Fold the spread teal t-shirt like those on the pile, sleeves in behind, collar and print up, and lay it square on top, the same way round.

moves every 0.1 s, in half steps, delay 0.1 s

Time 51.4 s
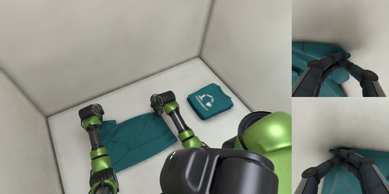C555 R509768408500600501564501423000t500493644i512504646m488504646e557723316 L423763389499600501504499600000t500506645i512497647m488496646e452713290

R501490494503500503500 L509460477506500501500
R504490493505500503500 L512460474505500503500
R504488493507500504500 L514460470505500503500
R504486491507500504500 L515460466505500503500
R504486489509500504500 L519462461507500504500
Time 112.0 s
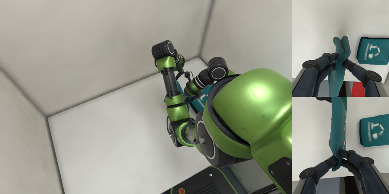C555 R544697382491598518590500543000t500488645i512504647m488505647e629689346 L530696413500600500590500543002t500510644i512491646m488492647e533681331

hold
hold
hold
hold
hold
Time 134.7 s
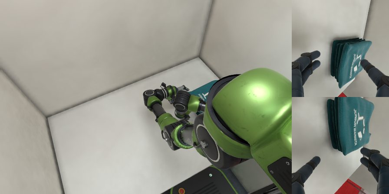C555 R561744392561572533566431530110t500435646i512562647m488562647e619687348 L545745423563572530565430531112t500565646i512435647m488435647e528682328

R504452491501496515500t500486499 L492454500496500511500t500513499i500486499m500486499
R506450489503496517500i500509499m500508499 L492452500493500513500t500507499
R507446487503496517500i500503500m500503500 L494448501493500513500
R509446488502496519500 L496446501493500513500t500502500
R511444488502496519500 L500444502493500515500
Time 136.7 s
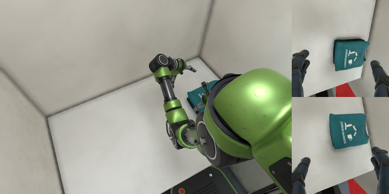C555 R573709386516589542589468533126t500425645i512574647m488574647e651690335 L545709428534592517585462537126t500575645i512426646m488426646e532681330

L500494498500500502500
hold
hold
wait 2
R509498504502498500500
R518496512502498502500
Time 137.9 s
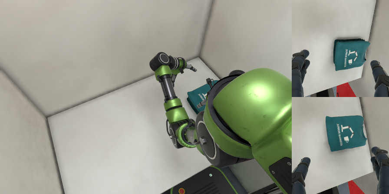C555 R579708391515589543589469533126t500425645i512574647m488574647e654689332 L545709428534593516585463537126t500575645i512426646m488426646e532681330

R556492547505498505500
R557492549505498505500
R559492549
R561494550503498505500
R561494552503498505500
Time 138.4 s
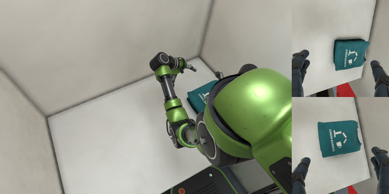C555 R590707401511589545590472534126t500425645i512574647m488574647e655688325 L545709428534593516585463537126t500575645i512426646m488426646e532681330

R561494552505498505500
R559494549505500505500
R557494547
R554494542503500503500
R549496541503500503500
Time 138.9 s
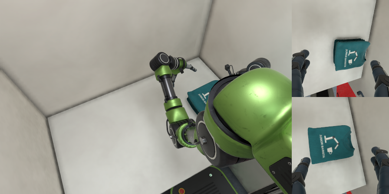C555 R602706411507588547590475534126t500425645i512574647m488574647e651688322 L545709428534593516585463537126t500575645i512426646m488426646e532681330

R544496536503498503500
R538496531
R533496526502500502500
hold
R513498507
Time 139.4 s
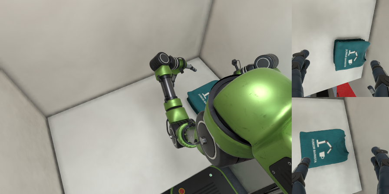C555 R610705418505587548591476535126t500425645i512574647m488574647e647689322 L545709428534593516585463537126t500575645i512426646m488426646e532681330

hold
hold
hold
hold
hold
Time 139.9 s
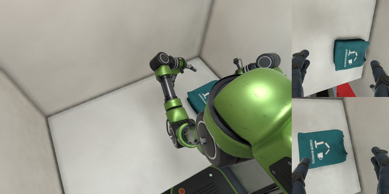C555 R611705418505587549591476534126t500425645i512574647m488574647e647689322 L545709428534593516585463537126t500575645i512426646m488426646e532681330

hold
hold
hold
hold
hold
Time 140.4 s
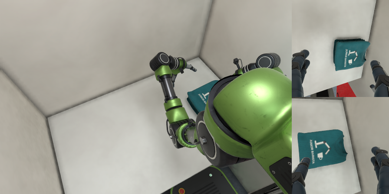C555 R611705418505587549591476534126t500425645i512574647m488574647e647689322 L545709428534593516585463537126t500575645i512426646m488426646e533681330

done
